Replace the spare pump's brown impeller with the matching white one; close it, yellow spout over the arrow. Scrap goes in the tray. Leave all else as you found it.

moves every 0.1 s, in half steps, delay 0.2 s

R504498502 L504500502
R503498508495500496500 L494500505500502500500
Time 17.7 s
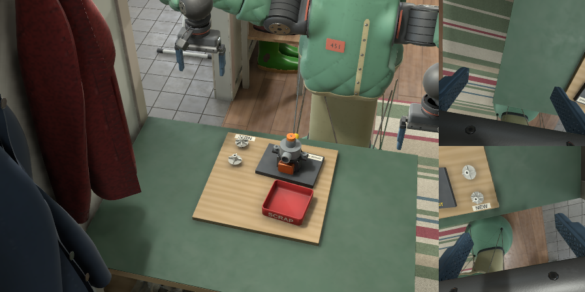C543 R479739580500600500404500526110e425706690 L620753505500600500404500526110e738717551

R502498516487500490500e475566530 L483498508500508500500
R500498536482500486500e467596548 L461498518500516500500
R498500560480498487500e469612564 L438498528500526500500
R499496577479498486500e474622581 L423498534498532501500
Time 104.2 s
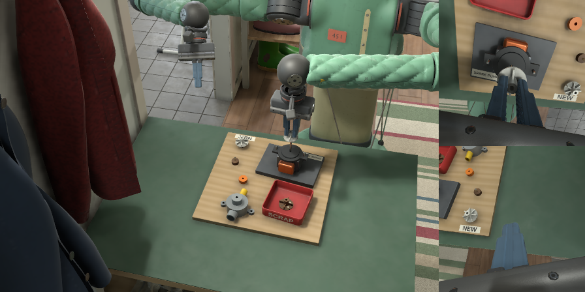C543 R475764595501574433400500499000e423760738 L541770544500600500408500539013e669719544

L501504502
hold
hold
L504502502
L504504502
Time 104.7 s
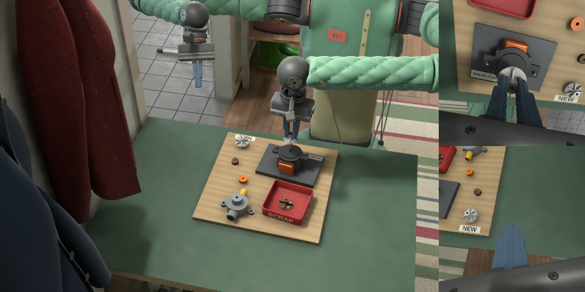C543 R475764595501574433400500499000e423760738 L541771544500600500408500539013e669720544

L504506502
L503508500
L503510500
L502512503
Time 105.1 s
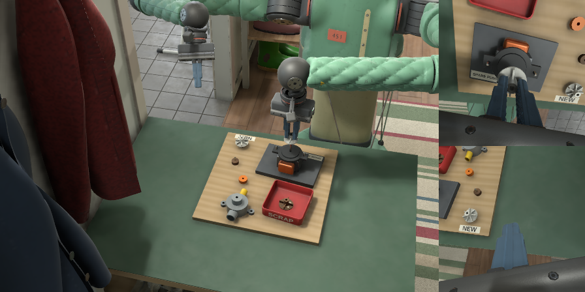C543 R475764595501574433400500499000e423760738 L541772544500600500408500539013e670720544

L501512502
L503512500
L504512502
L503512500
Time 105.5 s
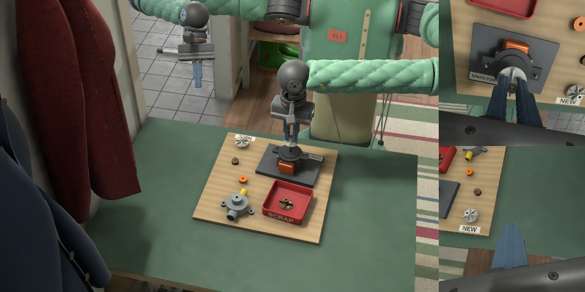C543 R475764595501574433400500499000e423760738 L541774544500600500408500539013e670722543

L501512502
L502512503
L504512502e476500501
L503512500
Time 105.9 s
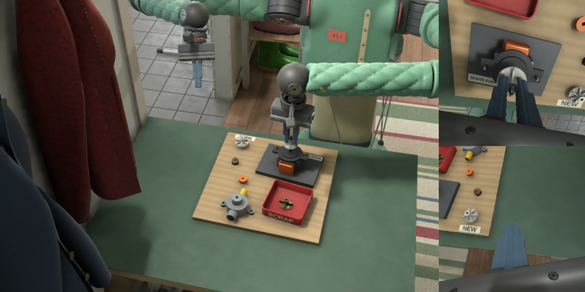C543 R475764595501574433400500499000e423760738 L541777544500600500408500539013e670723543

L501510502
L503512500
L503512500
L501512502
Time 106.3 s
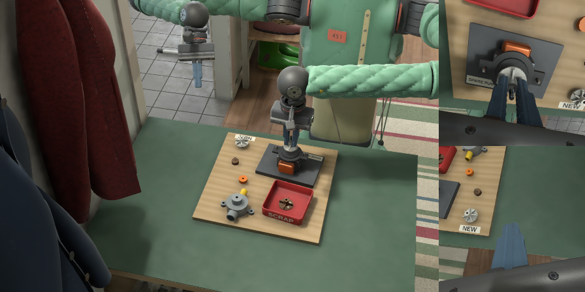C543 R475764595501574433400500499000e423760738 L541779544500600500408500539013e670723543

L502512503
L504512502
L503512500
L503512500
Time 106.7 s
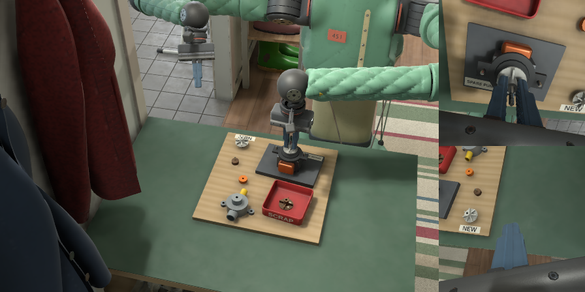C543 R475764595501574433400500499000e423760738 L541782544500600500408500539013e670724543

L503512500
L501512502
hold
hold
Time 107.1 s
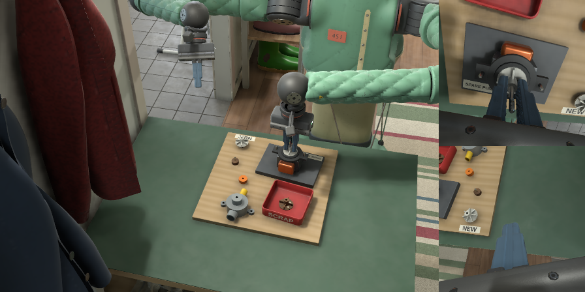C543 R475764595501574433400500499000e423760738 L541783544500600500408500539013e670725542

L503510500
hold
hold
L503506500
L503502500500500500514
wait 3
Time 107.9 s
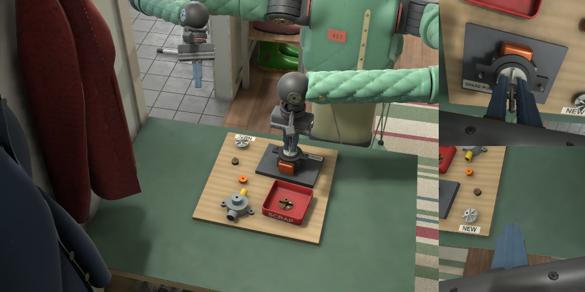C543 R475764595501574433400500499000e423760738 L541783544500600500408500539017e670726542

L502500503
L502490503
L502474503
L503448500
L500430497e473464511
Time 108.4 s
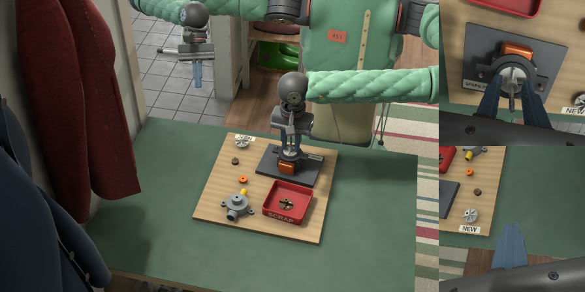C543 R475764595501574433400500499000e423760738 L541782544500600500408500539027e670725543

L489424489
L473432475500500500517
L450458455
L434484437
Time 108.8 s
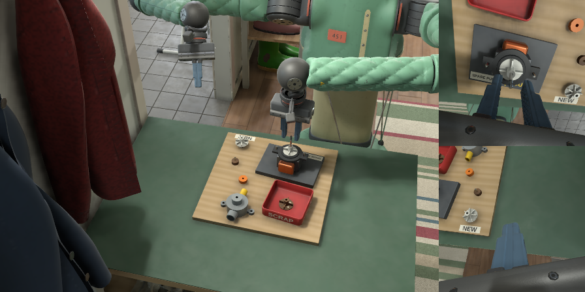C543 R475764595501574433400500499000e423760738 L539768542500600500408500539027e667718545

L426500431e392510510
L425500429e385510515
L426498431e383516519
L430502432e379520523
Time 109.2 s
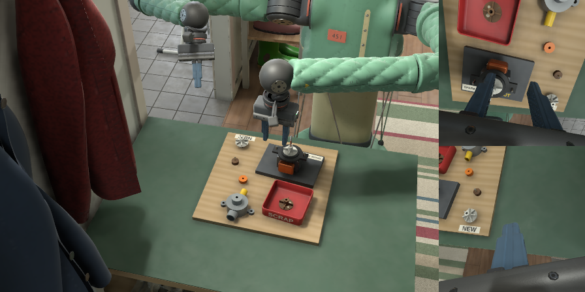C543 R474764595501575433400500499000e423760738 L522764526500600501408500539044e649719546

L433508436e380522527
L440518445e388528528
L453532455e401534526
L466544466e416540522
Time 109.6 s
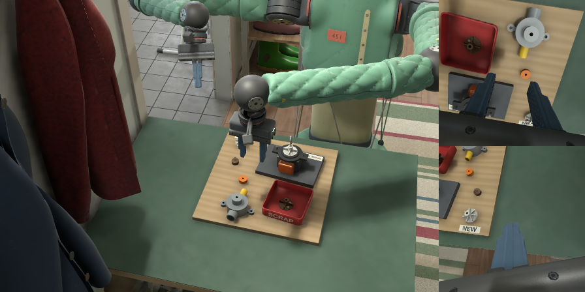C543 R475764595501574433400500499000e423760738 L509765514500600501408500539044e630722550

L476558475e429544516
L486564485e445548510
L495562494e459544506
L500556497e466540506
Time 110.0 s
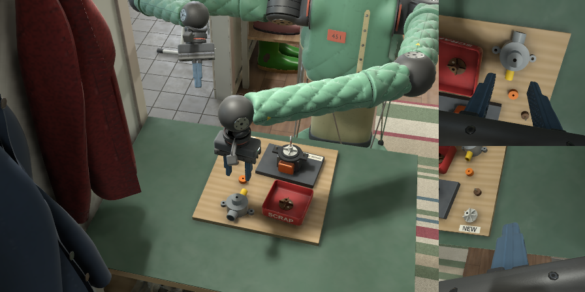C543 R475764595501574433400500499000e423760738 L501776507500600500408500539044e622729551

L501542502e469528509
L502526503
L504510502
hold
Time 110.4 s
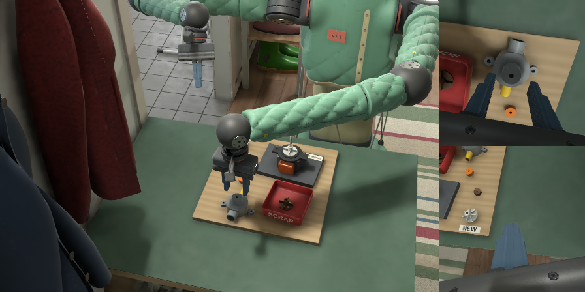C543 R475764595501574433400500499000e423760738 L501787506500600500408500539044e622733550

hold
L501498502
L501500502
L501508502
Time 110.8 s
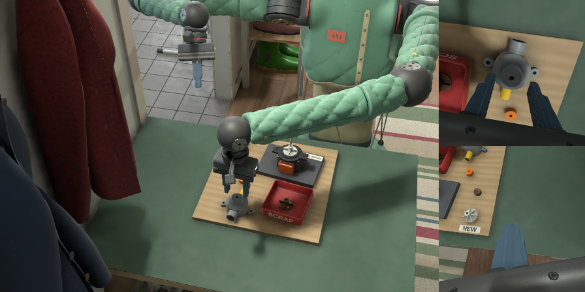C543 R475764595501574433400500499000e423760738 L501787506500600500408500539044e622734550

L504518502
L504526502
L506530501
L503524500
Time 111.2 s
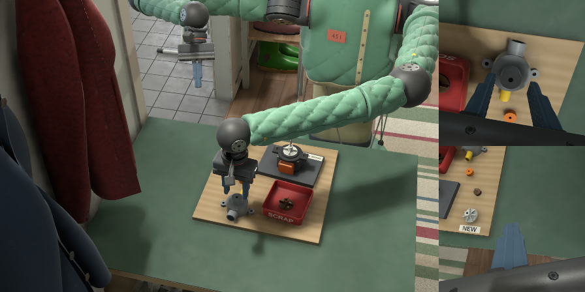C543 R475764595501574433400500499000e423760738 L501790506500600500408500539044e622736550

L503516500
L502508503
L504502502
hold
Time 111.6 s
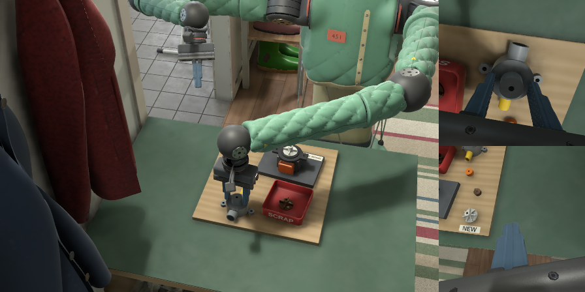C543 R475764595501574433400500499000e423760738 L501795506500600500408500539044e623738549

L503498500500500500478
hold
hold
hold
